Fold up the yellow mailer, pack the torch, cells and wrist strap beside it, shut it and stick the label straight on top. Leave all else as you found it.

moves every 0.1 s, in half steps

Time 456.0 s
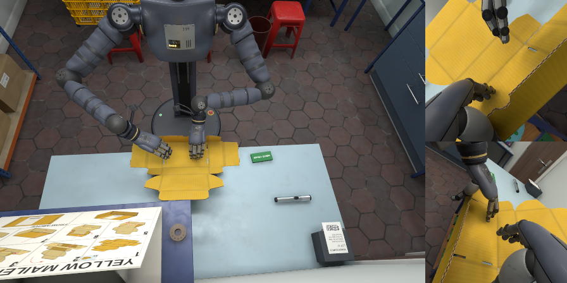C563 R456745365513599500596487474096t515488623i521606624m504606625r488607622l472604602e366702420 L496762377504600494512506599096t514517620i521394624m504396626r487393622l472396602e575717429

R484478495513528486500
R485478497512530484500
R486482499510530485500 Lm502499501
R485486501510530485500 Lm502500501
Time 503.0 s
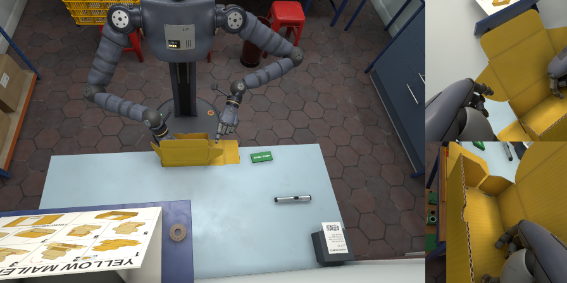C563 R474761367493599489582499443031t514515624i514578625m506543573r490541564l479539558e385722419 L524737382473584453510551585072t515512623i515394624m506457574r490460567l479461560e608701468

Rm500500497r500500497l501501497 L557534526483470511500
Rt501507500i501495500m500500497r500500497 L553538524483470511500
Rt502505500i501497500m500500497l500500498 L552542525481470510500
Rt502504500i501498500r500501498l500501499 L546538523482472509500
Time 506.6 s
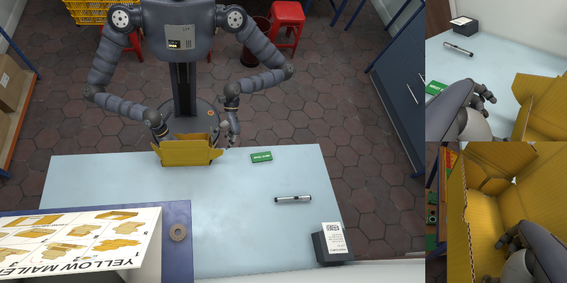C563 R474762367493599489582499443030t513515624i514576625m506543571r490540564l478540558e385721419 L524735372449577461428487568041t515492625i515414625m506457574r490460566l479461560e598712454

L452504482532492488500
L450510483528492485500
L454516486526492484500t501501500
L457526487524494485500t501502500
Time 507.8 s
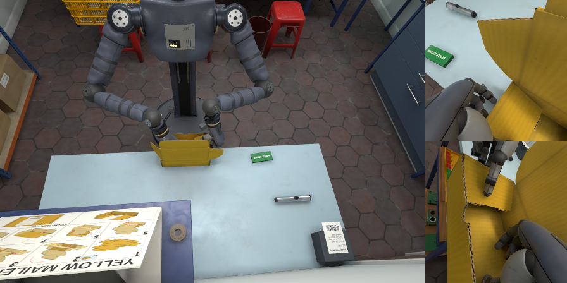C563 R474762367493599489582499443030t513515623i514576625m506543571r490540564l478540558e385721419 L511755370454587481418467546046t518496624i515414625m506457573r490460566l479461560e576723436

Lt497496500m500500503
Lt497496500m500500501
Lt497499500
L500504496500500496500t498500500i500505500
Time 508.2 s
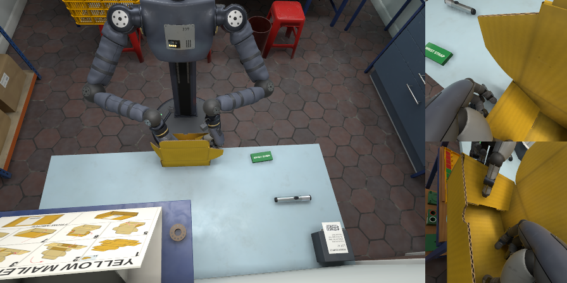C563 R474762367493599489582499443030t513515623i514577625m506543571r490540564l478540558e385721419 L511755370454586480418467546045t517496624i515414625m506456575r490460566l479461560e576723437

L500504496498502492500
L499504494497504490500i500505500
Rl501500499 L501506493496506488500i500505500
L502506495496506488500i500505500
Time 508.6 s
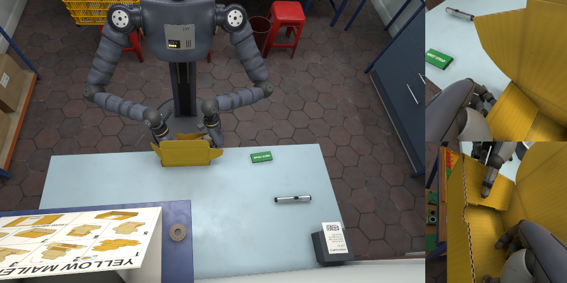C563 R474762367493599489582499443030t513515623i514577625m506543571r490540564l479540557e385721419 L511756370459589479417473549043t516497624i515421626m506456575r490460566l479461560e575723436

L502506495498504488500i500505500
L502506495498504488500i500505500
L502506495496504488500i500506500
L501506493497504490500t499499500i500505500
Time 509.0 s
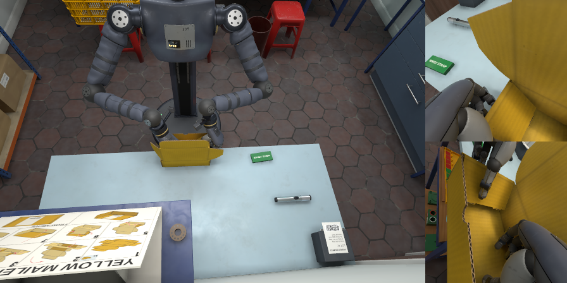C563 R474762367493599489582499443030t513515623i514577625m506543571r490540564l479540557e385721419 L512756369465591479417480552041t516497624i515427626m506457575r490460566l479461560e574722435

L501504493497506490500i500506500
L502504495496506488500i500506500
L502506495498504488500i500506500
L502506495498504488500t499497500i500502499e496494488
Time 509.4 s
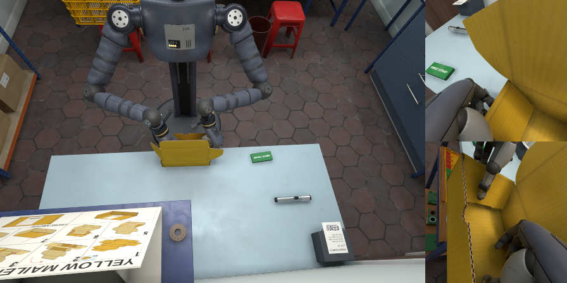C563 R474762367493599489582499443030t513515623i514577625m506543571r490540564l479540557e385721419 L512757369472593478417488555039t517498624i515433626m506457575r490460566l479461560e574722433

L501506493496504488500t499483500i502513496m500500498r500500498l500500498
L501506493497504490500t500469498i504524491m500500497r500500497
L499504494497504490500t501462494i505530487m500500497r500500497l501500497
L497502495500506491500t501473495i505528487m500500497r500500497l501499497
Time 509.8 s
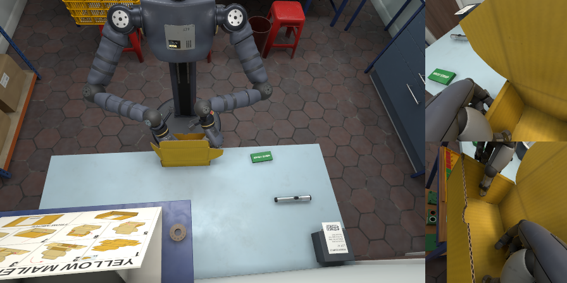C563 R474762367493599489582499443030t513514624i514576625m506543571r490540564l479540557e385721419 L513758368478595477418495557019t517482624i516440624m506457572r490460564l479461558e573721432

L495502496503504494500t501473493i506533485m500500497r500500497
L497500495505502497500t499473493m500500497r500500497l501500498
L496500493509502500500t499472492m500500497r500500497l500500498
L493500495510504502500i506532484m500500497l500500498
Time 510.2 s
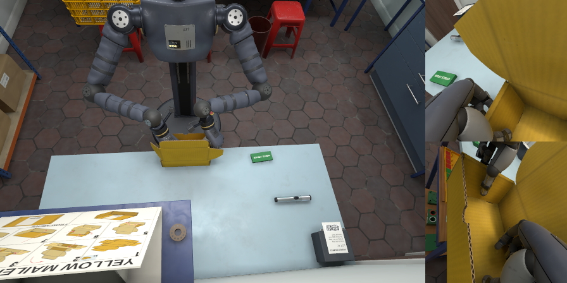C563 R474762367493599489582500443030t513514624i514576625m506543571r490540564l479540557e385721419 L514757368480596481418495557016t519481624i516442624m506457568r490460560l479460555e572720430

L493500495510502502500t498473492i506531484m500500497r500499497l500500498
L493500495512502501500
L491500496512504501500m500500497l500499498
L491500496510504502500
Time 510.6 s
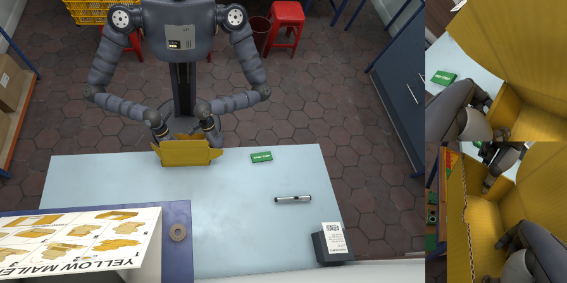C563 R474762367493599489582500443030t513514624i514576625m506543571r490540564l479540557e385721419 L514757368480597489418490557012t518477624i516443625m507456565r491459557l479460552e571720429

L491498496510502502500t498477493m500499498r499499499
Rl500500501 L491498496511502503500
L491498496511502503500
L489496497511504503500t500482495i506529484r500499499l500499499
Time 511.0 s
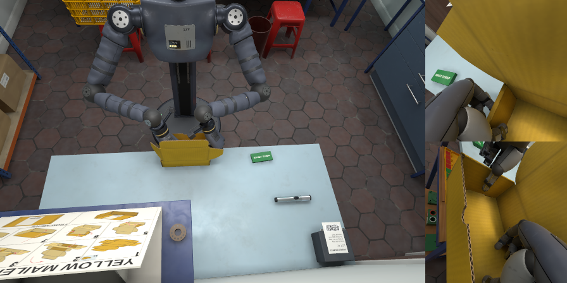C563 R474762367493599489582500443031t513514624i514575624m506543571r490540564l478540558e385721419 L514757368480598497418485556004t517470622i517446624m507456563r490458557l478459551e570719427

L486496496510504502500
L486496496508502502500r500499499
Ri501501501m500500501
Rt503503501
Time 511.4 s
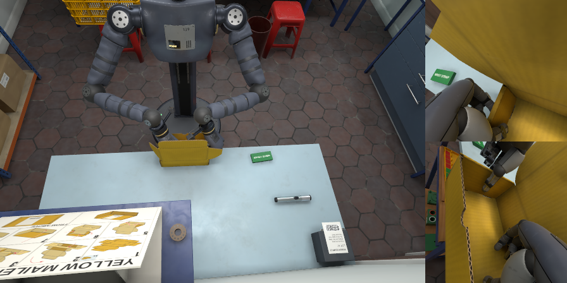C563 R474762367493599489582499443029t512514623i514573624m506543572r490540564l478540558e385721419 L513757368479598501419482555005t517471623i517447624m507456563r490457556l478458551e568719426

Ri501503501
Rr500500501 Li506525485
Rm500500501 Lt500479493i506526486
L496496497497502499500t500476491i507533483
L497504499484502500500e514500509
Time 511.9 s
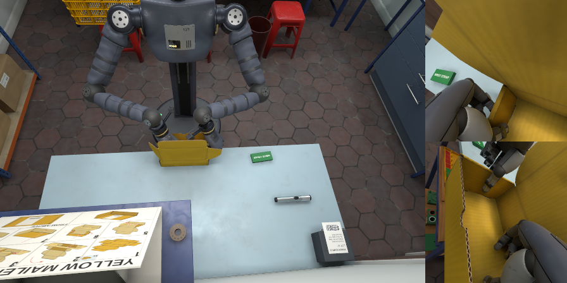C563 R474761367493599489582499443029t511514624i515574625m506543573r490540564l478540558e385721419 L513757368480598501419483555004t518471623i517449624m507455563r490457556l478458551e568719426

Rl500500501 L498512501473502501500
L496518502473502501500t499474490i506530483
L496526502479502500500
L496532500
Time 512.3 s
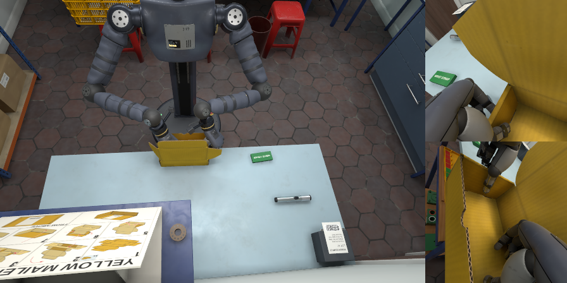C563 R473761367493599489582499443029t511515624i515575625m506543573r490540565l478540559e385721419 L514758368481596481418495557003t521472623i517452624m507455563r490457556l478458551e572720430

L496538500t498473490i506529483
L495544498
L495544498
hold
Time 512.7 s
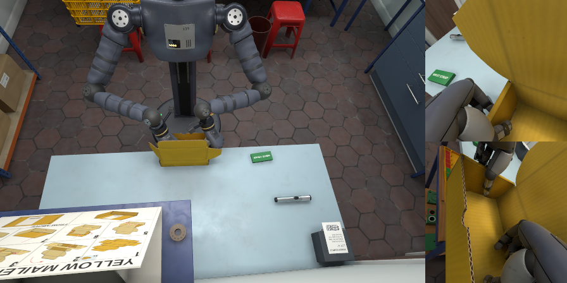C563 R473761367493599488582499443029t511516624i515575625m506543573r490540565l478540559e385721419 L514760368481596480418496557001t525471622i517453624m507455563r490457556l478458551e572721431

L495536498504500500500
L495526498507490501500
L495518498511480503500
L495508498511476503500
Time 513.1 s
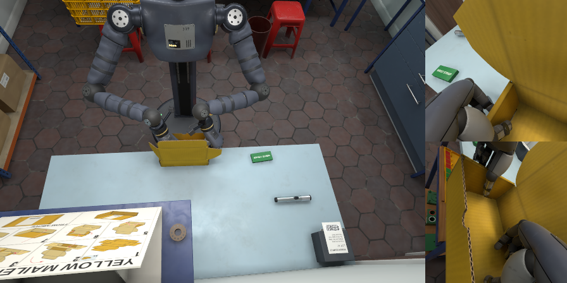C563 R474761367493599488582499443029t510515624i515575625m506543573r490540565l478540559e385721419 L514760368482596481414493550001t525471622i517453624m507455563r490457556l478458551e569722430

L496502500510476502500e475502486
L496502500507486501500
hold
hold
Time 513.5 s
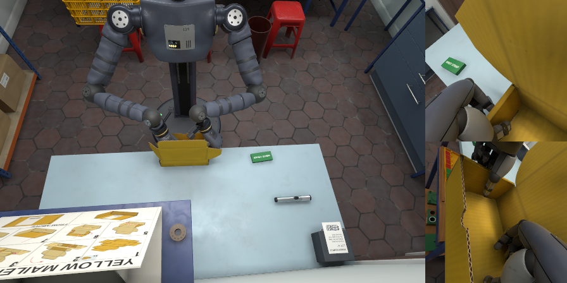C563 R474761367493599489582499443029t511515624i515575625m506543573r490540565l478540559e385721419 L514760368483597483408491539001t523470622i517453624m507455563r490457556l478458551e566722428

R490512498503504501500
R486500494503506501500 L499504498500500500500
R487498493
hold
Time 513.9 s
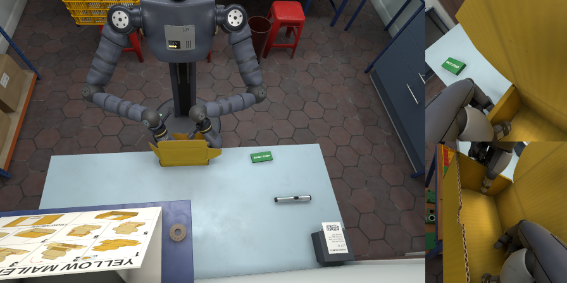C563 R472761366493599490581500441028t515517624i515577625m506543573r490540565l478540559e384721419 L514760368483597483408491539001t523471623i517453624m507455563r490457556l478458551e566722428

Rt500499500i499501500m500500502r500500501l501499501 Lt497474490
Ri500501500
R500500500i500501500m500500501
hold
R498500501
R499500503
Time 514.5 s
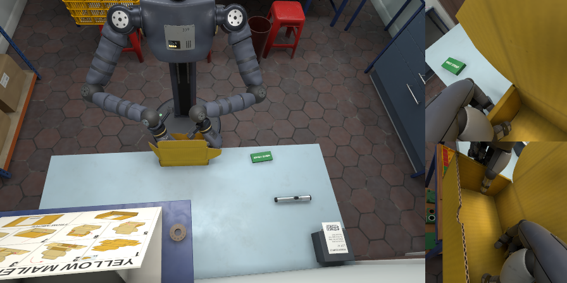C563 R472761367493599490581500441029t515516624i515578625m506543574r490540566l479539560e383721419 L514760368483597483408491539001t523471623i517453624m507455563r490457556l478458551e566722428

hold
hold
hold
Lt498474490 B504500500
B514500500
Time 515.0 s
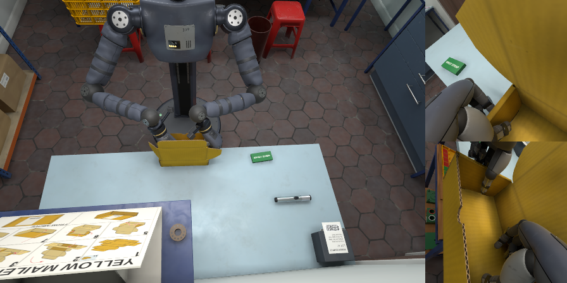C563 R472761366493599490581500441029t515516624i515578625m506543574r490540566l479539560e383721419 L514760368483597483408491539001t523471623i517453624m507455563r490457556l478458551e566722428

B528500500
Lt498481494i504521489m500499499r500499500 B541500501
Lt497489497i502513494r500499499 B551500501
Li502512495 B557500502
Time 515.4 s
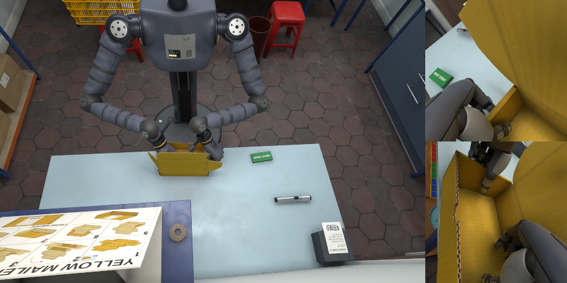C563 R473761350493599490581500441029t515516624i515578625m506543574r490540566l479539560e385721402 L515760351483597483408491539003t523472623i518453624m507455562r490457555l478458550e568722411

Lt498485496i502515493 B558500501
Lt498481494i502519490r500500501 B554500501
Lt499477492i503521488m500500501 B546500501
Lt499474491i504522487 B535500501
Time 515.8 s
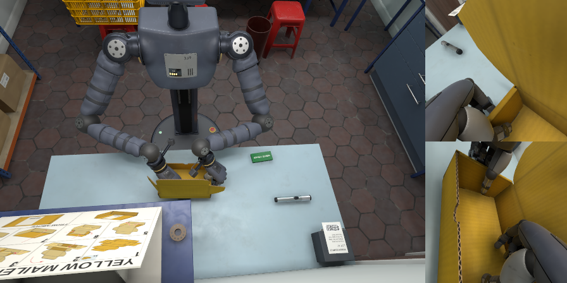C563 R475761328493599490581500441029t515516624i515578625m506543574r490540566l479539560e387721379 L518760329483597483408491539003t523473623i518455624m507455562r490457556l478458550e570722388

Lt499471489i505524486 B521500500
B508500500
hold
Lt500472489
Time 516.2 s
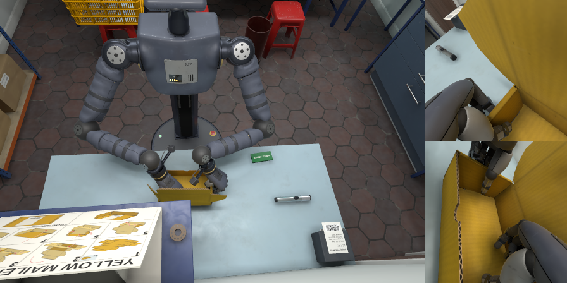C563 R476761320493599490581500441029t515516624i515578625m506543574r490540566l479539560e388721373 L519760322483597483408491539002t524472623i518454624m506455563r490457556l478458550e571722382

hold
hold
R498504517500506500500 L499500498t499482494i503517491
R497508533500510500500 L497496499t500496499i501504498
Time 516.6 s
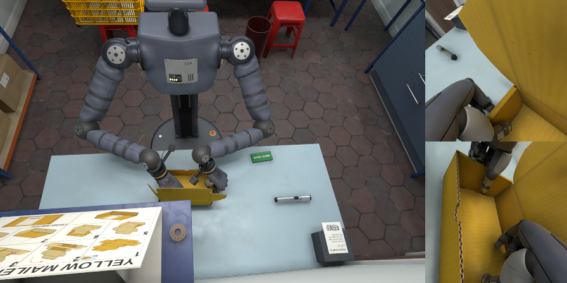C563 R476761322493599490580500440029t515516624i515578625m506543574r490540566l479539560e388721374 L519760322483597483408491539002t524472623i518454624m506455563r490457556l478458550e571722382

R498516526 L496484500498506501500t500501500i500499500
R499524512 L496464502496514500500t500502500i499499501
R499526507 L496442502494524501500t500504500i499499500
Rt504498500 L496430502494532501500t499505500i499496500m500500501r500501501l500500501
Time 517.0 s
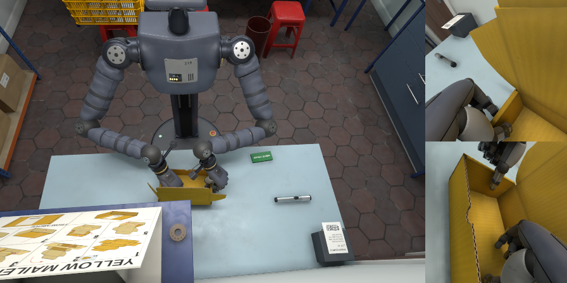C563 R476761325493599489578499438029t512517624i514578625m506543574r490540566l479539560e387723376 L518752323481597482413492548007t524474623i517449625m506455563r490457556l478458550e573720382

Rt505498501 L501434502494536501500t496512501i498478500m500501505r500502503l500502503e542466498
Rt506498501 L505448502492536502500t494517501i499466497m500502507r500503504l501503504e548466506
L516468500492536502500t494512501i500475497m500502508r500502506l500501504
Rt507497501 L524482498494534501500t496504500i500489499r500500504l501500503
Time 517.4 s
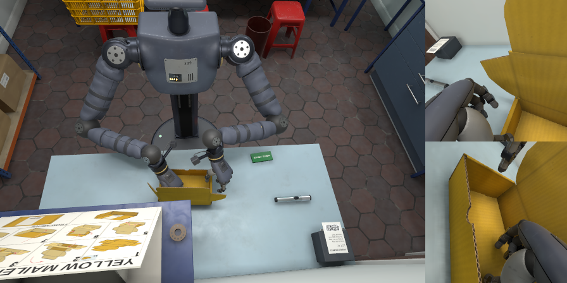C563 R476761325493599489578499438029t512517624i514578625m506543574r490540566l479539560e387723376 L519740323476595482429495571035t518489624i516421624m507457570r490460561l478461554e584713384

Rt508497501i502499501 L528490497494534501500t497497500i499501501m500500504r500500503l500500502
L527492495492536502500t498494500r500500502l500500502
Rt509497501 L528492497492536502500i500502501r500500502l500500502
Rt509497501 L526492498492536502500r500500502
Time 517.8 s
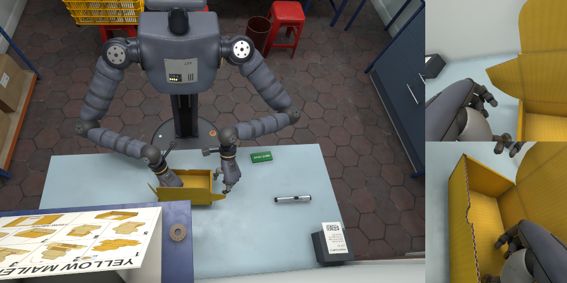C563 R476761325493599489578499438029t513517624i515578626m506543574r490540566l479539560e387723376 L524738323471594484448499585031t515486624i515422625m506457574r490460564l478460557e596708392

Rt509497501 L526492498492534502500r500500502l501500502
Rt510497501 L528492497492534502500
L528494497492536502500
L528494497492536502500e540458540
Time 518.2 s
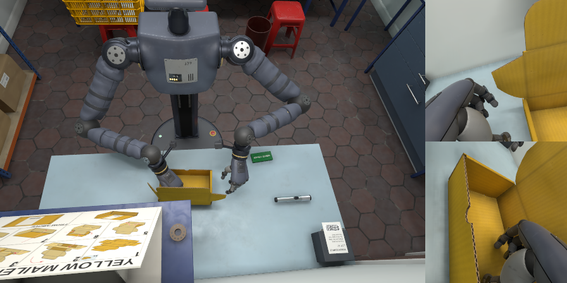C563 R476761325493599489578499438029t513517624i515578626m506543574r490540566l479539560e387723376 L530736323466593487476505597030t515484624i515422626m506457574r490460566l479460559e606701402

Rt511496501 L528492497492534502500
R498526508504502500500 L528490497492534502500
L525492496494536501500
Rt512496501 L525492491494536501500
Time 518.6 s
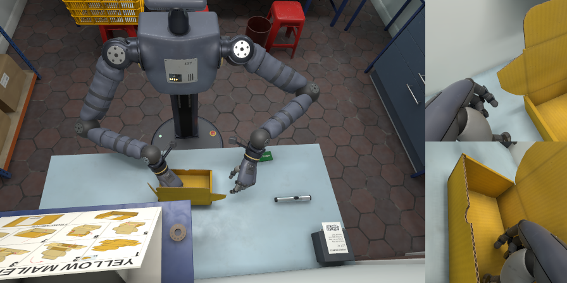C563 R476761325493599489578499437029t514516624i516578626m506543574r490540566l479539560e387723376 L536734323462592492503510599030t515484624i515422626m506457574r490460566l479460559e612693409

L523490479494534506500
L519490463498534508500
Ri500500499 L509486445499532512500
L498486437502530512500
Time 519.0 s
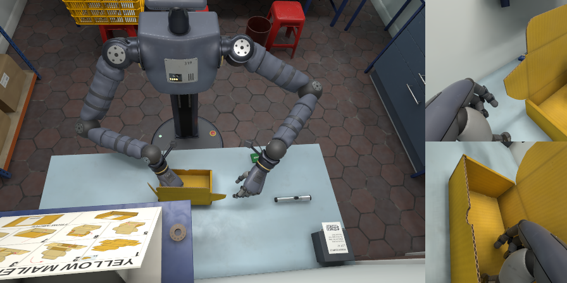C563 R476761325492599490578500437031t518515625i516578626m506543574r490540566l479539560e388723375 L540731316455589499527514595030t515484624i515422626m506457574r490460566l479460559e612690406

Rt507497500 L477488453501522511500
Rt505498500i499500500 L458492477501514506500
L455498506
R495526503t503499500 L464502526
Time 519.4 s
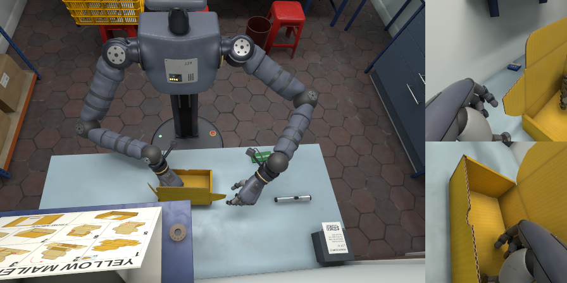C563 R477761325492599491578501437031t519514624i515578625m506543574r490540566l479539560e388723375 L533729311451587506537515592030t515484624i515422626m506457574r490460566l479460559e607693398

Rt502499500 L480506543
Rt501499501 L491506550
Rt500500501i500500501 L492508552
L485510549
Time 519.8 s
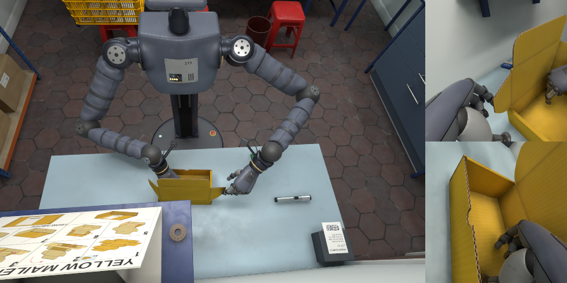C563 R477761326492599491578500437032t519514624i515578625m506543574r490540566l479539560e388723375 L530730320451587505537515592030t515484624i515421626m506457574r490460566l479460559e611692405

Rt499501501 L473508544e509492518
L462506536i501503499e504496507
Rt498502500i501501500 L455502517i501504499e494506489
L452496503
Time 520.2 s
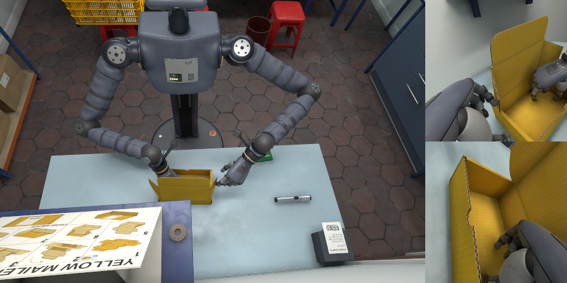C563 R477761326492599491578500437031t518514625i514578626m506543574r490540566l479539560e388723376 L523731330451587505537515592030t515484624i514421625m506457574r490460566l479460559e611692406

Rt497502500 L462492502i501503500
L482494512
Rt496502500 L503498535
Rt495502500 L518498547499498498500i501500501
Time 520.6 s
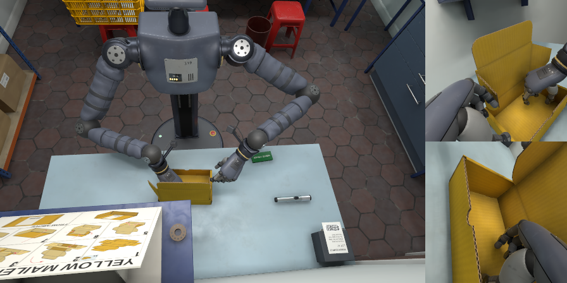C563 R477761326493599491578500437031t518515625i515578626m506543574r490540566l479539560e388723376 L518729334451587506537515592029t515484624i515424625m506457574r490460566l479460559e611692407

Ri501500500 L517484516497488490500
Rt494503500 L510466472495478482500i500499500
L505458450494472480500i499499500
L505458445493470479500
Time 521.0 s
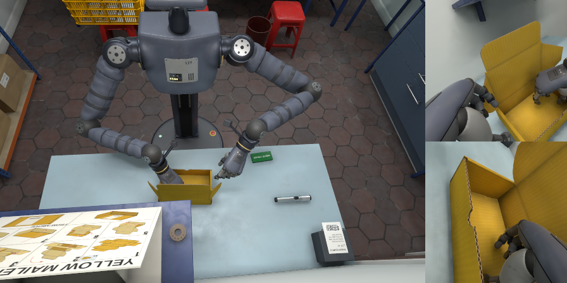C563 R477761326493599491578500437031t516515624i515578625m506543574r490540566l479539560e388723376 L522723332461592496525515596029t515484624i515423625m506457574r490460566l479460559e611690406

Rt495503500 L506456447492470477500
Ri501499500 L507456449492470477500
Rt494504500 L504458448493472479500
L499458446492474481500
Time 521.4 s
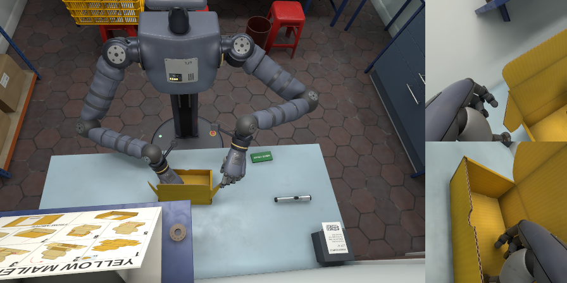C563 R477761326493599491578500437031t516515625i515578625m506543574r490540566l479539560e388723376 L524713321478596483506519598029t515484624i515423626m506457574r490460566l479460559e605690392

L484458445495482487500e458480434
L468460444499492494500
Rt494504499 L452472457501496497500
L440486473
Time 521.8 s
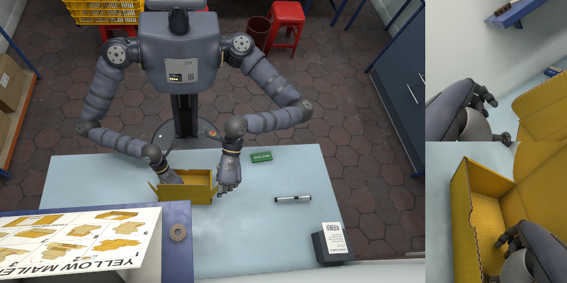C563 R477761326493599491578500437031t516515625i515578625m506543574r490540566l479539560e388723376 L518705311486597480498520598029t515484624i515423626m506457574r490460566l479460559e594687378

Rt493504499i501498500 L432494484
L434500492
Rt498503500 L459502495
hold
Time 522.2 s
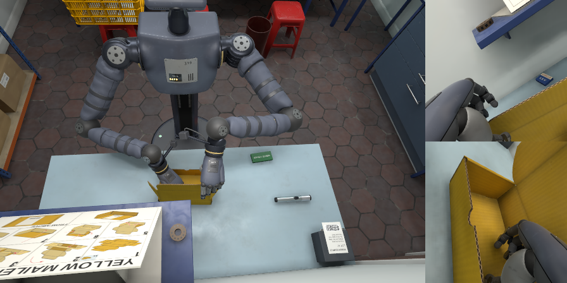C563 R477761326494599490578499437028t510517624i516578625m506543574r490540566l479539560e387723376 L506703309486597480498520598029t515484624i515423626m506457574r490460566l479460559e584687370

Rt501501501i500499501
R495524498502500504500t502501501
Rt503500501
R492526498t505500500
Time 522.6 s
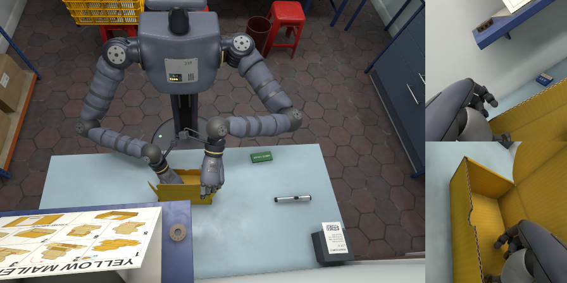C563 R477761326493599489578498437028t510518624i516577626m506543574r490540566l479539560e387723376 L506703309486597479498521598029t515484624i515423626m506457574r490460566l479460559e584687370

hold
Rt506499500i499500500
Rt506499501
Rt507499501 L499502494
